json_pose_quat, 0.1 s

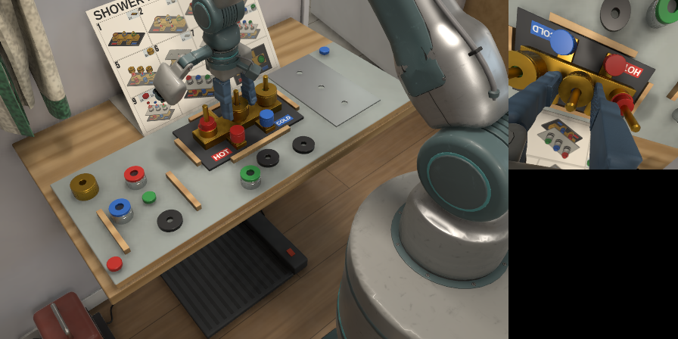R 568 55 78, -1 0 -100, -12 99 0, 51. Camera -152 469 773, 57 -38 -73, -58 -81 -4
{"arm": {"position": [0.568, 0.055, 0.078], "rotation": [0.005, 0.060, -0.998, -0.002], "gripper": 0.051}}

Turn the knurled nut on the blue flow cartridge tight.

{"arm": {"position": [0.584, 0.053, 0.078], "rotation": [-0.004, -0.213, -0.977, 0.000], "gripper": 0.040}}
